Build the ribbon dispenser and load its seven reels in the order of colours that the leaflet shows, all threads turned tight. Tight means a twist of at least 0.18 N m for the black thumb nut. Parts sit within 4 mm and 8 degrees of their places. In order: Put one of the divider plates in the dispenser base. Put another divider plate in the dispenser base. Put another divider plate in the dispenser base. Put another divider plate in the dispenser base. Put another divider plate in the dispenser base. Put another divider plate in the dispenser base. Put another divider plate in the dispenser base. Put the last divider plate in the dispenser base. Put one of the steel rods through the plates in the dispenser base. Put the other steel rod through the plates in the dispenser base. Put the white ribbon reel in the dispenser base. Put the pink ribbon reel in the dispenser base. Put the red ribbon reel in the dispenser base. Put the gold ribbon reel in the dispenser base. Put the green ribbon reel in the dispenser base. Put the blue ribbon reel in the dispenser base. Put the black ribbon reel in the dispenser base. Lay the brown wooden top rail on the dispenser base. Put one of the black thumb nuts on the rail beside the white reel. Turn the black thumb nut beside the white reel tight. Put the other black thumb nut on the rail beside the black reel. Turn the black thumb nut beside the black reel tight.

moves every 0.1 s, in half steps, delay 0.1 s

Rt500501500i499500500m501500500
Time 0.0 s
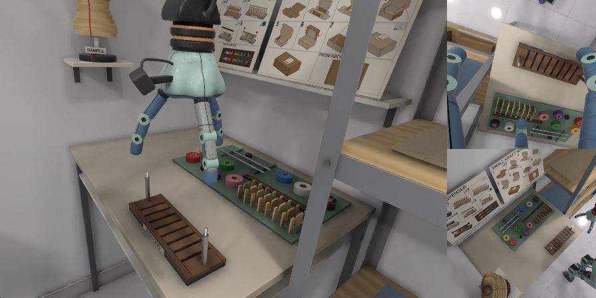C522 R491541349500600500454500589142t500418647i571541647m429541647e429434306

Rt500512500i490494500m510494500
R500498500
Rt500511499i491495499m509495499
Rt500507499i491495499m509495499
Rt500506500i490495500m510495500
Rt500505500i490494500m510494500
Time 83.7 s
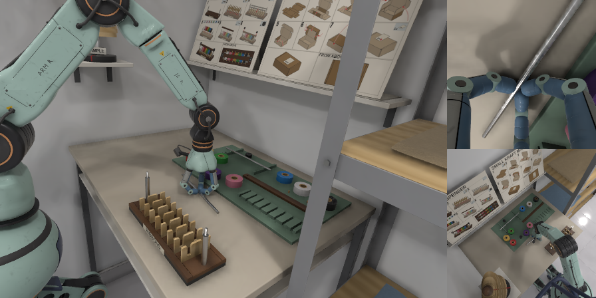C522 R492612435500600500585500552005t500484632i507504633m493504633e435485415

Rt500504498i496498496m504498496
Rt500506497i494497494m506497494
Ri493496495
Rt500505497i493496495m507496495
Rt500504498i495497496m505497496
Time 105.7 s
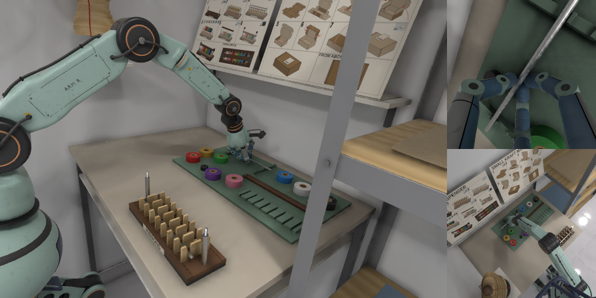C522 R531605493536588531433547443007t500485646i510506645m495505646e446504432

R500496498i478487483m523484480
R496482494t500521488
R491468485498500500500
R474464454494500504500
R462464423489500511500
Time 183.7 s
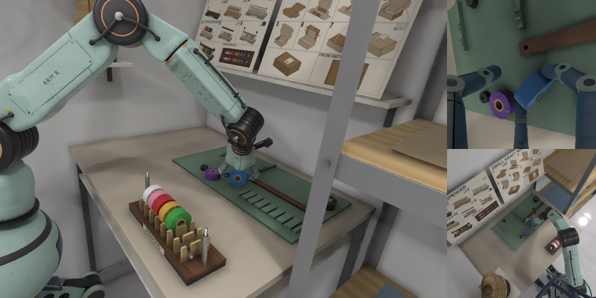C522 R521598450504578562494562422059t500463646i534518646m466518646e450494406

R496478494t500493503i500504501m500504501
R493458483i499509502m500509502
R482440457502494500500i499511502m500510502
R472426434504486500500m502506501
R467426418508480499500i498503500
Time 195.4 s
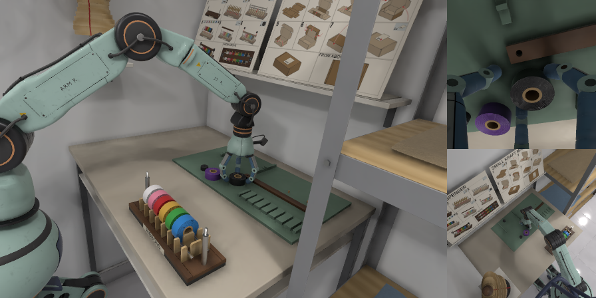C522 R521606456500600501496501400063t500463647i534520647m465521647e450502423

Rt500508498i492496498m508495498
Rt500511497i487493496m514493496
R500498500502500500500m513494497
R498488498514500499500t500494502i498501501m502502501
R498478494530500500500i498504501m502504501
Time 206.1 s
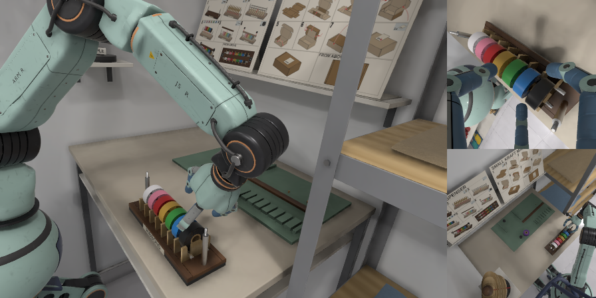C522 R495581374468580551543561433068t500459647i536521647m463522647e446490377

R580490592475560490500t500504499i495497499m504497499
R582504594471568492500t500513496i483490494m516490494
R580512594469572495500t500504499i496498499m504497499
R582518596468576499500t500513497i485491495m515491495
R582524594466574505500t500496502i504502503m496503503
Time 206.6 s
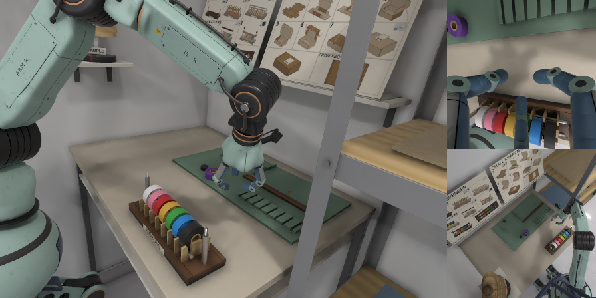C522 R517579398499592538500538408035t500474644i521512644m478512643e440484391

R584530593468572507500i505503503m496503503
R584536591473568508500i508505503
R584540591475562512500
R577546584481552512500
R573550576485542511500
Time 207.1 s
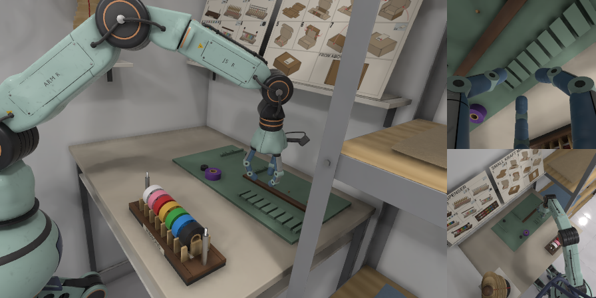C522 R539587422505600508440509420043t500470646i525515646m475515647e454499406

R553550554493526507500
R529548532
R513530515500502498500
R504512504
hold
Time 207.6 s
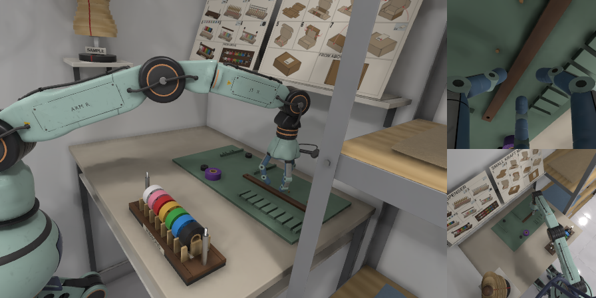C522 R551598435500600500425500434043t500470646i526515646m474515647e467524414

R500500498500500500500
R500500500
hold
hold
R500512500
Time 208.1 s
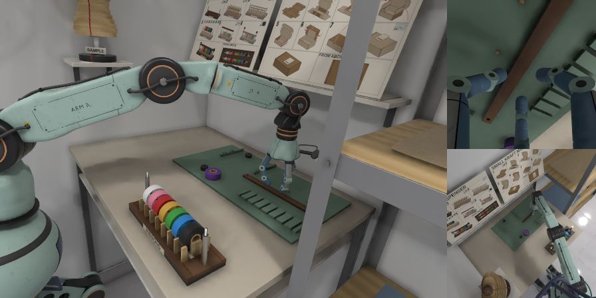C522 R551599435500600500424500434043t500470646i526515646m474515647e467524414

R502528502
R502534502
R500532500
R500524500
R500514500
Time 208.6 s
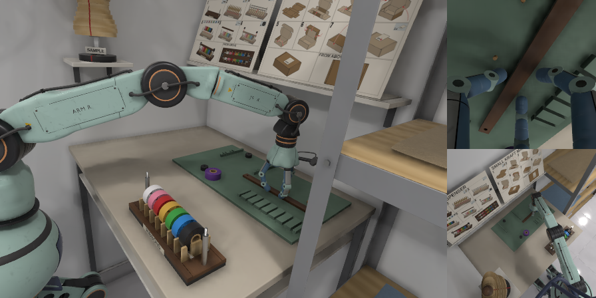C522 R551605435500600500424500434043t500470646i526515646m474515647e468526414

R500508500
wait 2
R502504500m499500501
R502500500t500504500i496498500m503498500
hold
Rt500504500m504497500
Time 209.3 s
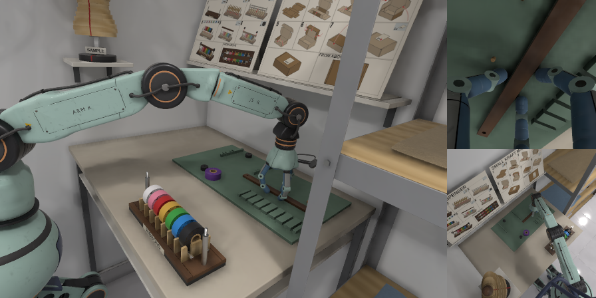C522 R551606435500600500425500434041t500472646i524514646m475515647e468527414

R500500500t500504500i496498500m504497500
Rt500504500m504497500
Rt500502500i499500500m502499500
Rt500504499i495497498m506497498
Rt500510496i487492494m513492494
Rt500516493i481488490m520488489
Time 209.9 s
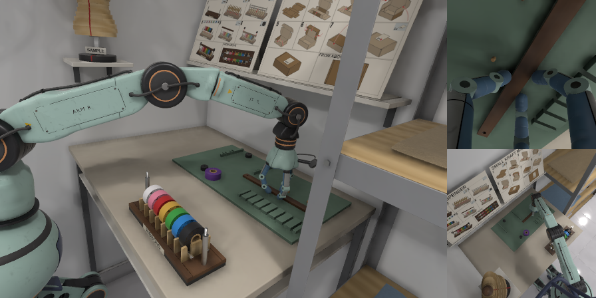C522 R551606435500600500424500434031t500476646i520512646m479512647e468526414

Rt500514493i485490491m516490491
Rt500514494i490491494m510491494
Rt500508497i497494498m503494498
Rt500506498i500496500m499496500
Rt500504499i502497501m497497501
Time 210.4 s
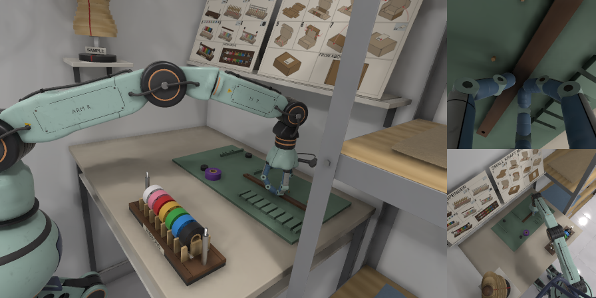C522 R551606435501600500425501434010t500482644i507508641m493508641e468526414

R500502502t500502500i505499502m495499502
R500486502t500500501i506499503m493500503
R500468500t500499501i507500503m493500503
R491454493t500498500i506501502m494501502
R479446484t500499500
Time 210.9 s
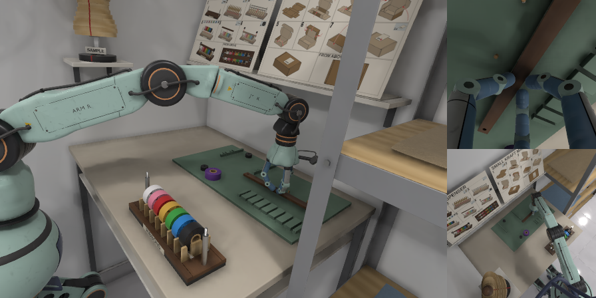C522 R551602435500600500425500434016t500482645i512508644m487508644e467525414

R453444468t500497501i505503502m495502502
R428446450
R413450439
R407454438500502500500
R409458437m500501500
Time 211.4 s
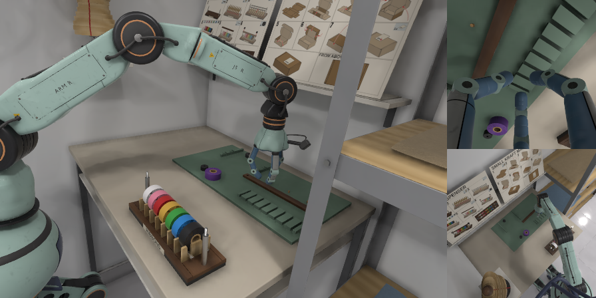C522 R537588425501600500424501434026t500479646i518511646m481510646e454500409

R409462437500502502500
R408464435500502502500
R406464434
R404466434500502502500
R404470434
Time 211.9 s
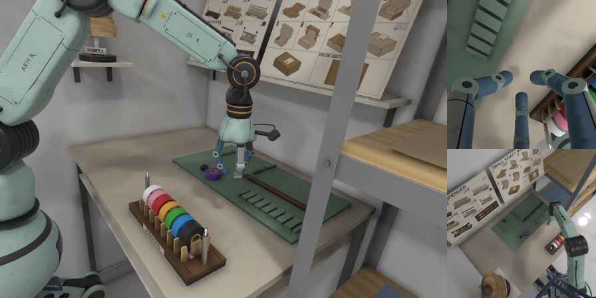C522 R512577408502600501423502436027t500478646i519511647m481511646e431479402

R406472434498502500500
R406474434
R406480436500502502500
R415492441
R440512457
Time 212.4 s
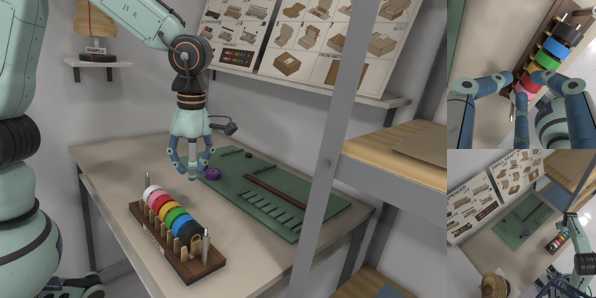C522 R486570390503600502422504437027t500478646i519511647m481511646e407468399

R468528477
R491538491
R500536498
R500522500
hold
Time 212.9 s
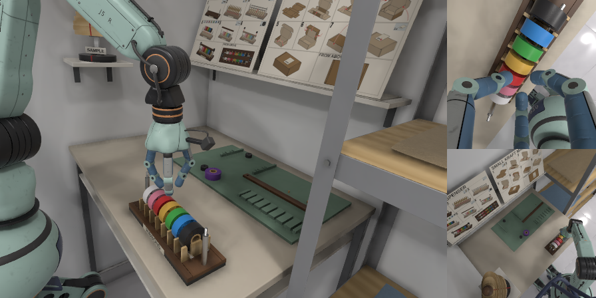C522 R477577383502600502422503438027t500478646i519511647m481511646e404468399

hold
hold
R519492512500496500500t500494500i506503500m494503500
R538484527500486500500t500492500i507504500m493504500
R562490541498460500500
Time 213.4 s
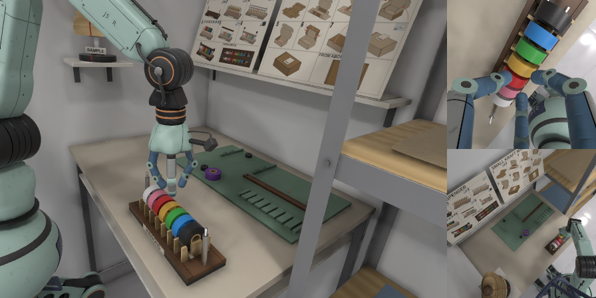C522 R480577385502600502424502436032t500476646i521512647m479512646e405468399

R577500554498434500500
R579508556500420500500
R572510550500416500500
R566510545500416498500
R562512543500414498500
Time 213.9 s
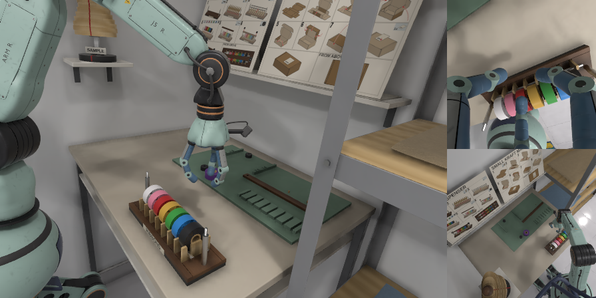C522 R499577399500600501479501402043t500471646i525515647m475515646e420473400

R558512541502416500500
R555514540500416500500
R553514538500418498500
R553514538500416498500
R551514536500416498500
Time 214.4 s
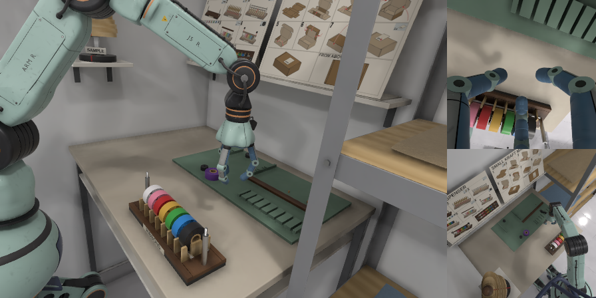C522 R514581410500600501554501416043t500471646i526515647m474515646e434481403

R553514536500416498500
R553514538500416500500
R555516538500416500500
R557518539500416498500
R558520541500416498500
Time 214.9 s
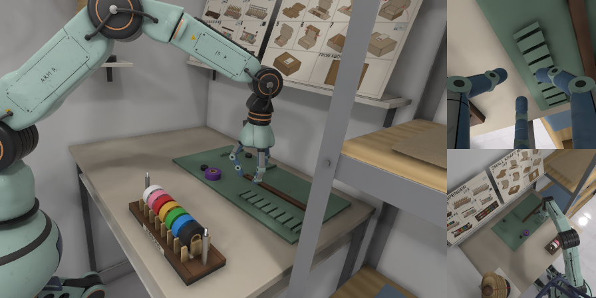C522 R529585420499600500598501480043t500471646i526515647m474515646e447492407

R562522545500416498500
R566526549500416498500
R572532550500420498500
R577540554500424498500
R560544541502452500500
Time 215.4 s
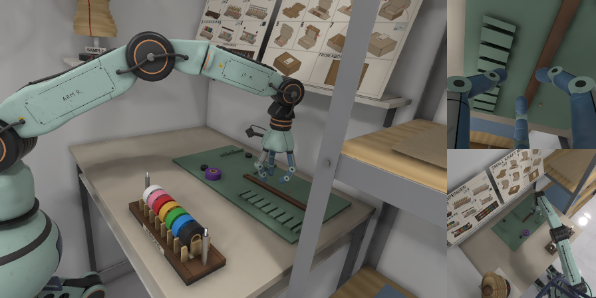C522 R547592433500600499584500554043t500471646i526515647m474515646e461512412

R536542523502480500500
R517526511
R504510504500500498500
hold
hold
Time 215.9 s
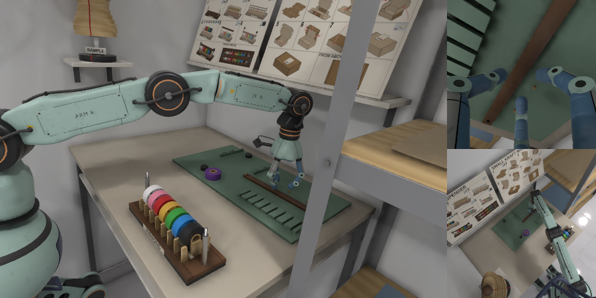C522 R553599437500600500575500566043t500471646i526515647m474515646e469531415

R504514500
R504528500
R504532500
R502526500
R500520500
